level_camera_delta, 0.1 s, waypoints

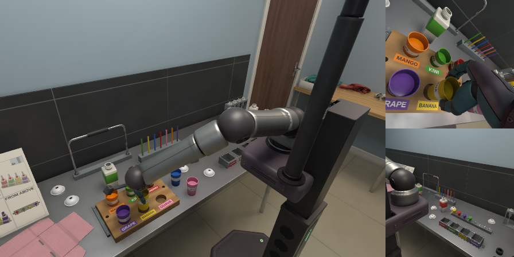R -169 713 636, 16 99 6, -34 0 94, 45, tips 15 15 124, 24 75 126, 6 75 125, -10 43 57, -22 42 52. Base. Camera 828, 3 52 86, 100 -5 0

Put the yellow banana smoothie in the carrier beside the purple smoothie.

R499513502500500500485t500508500i500496500m500497500r500499501l501499501 B500501500
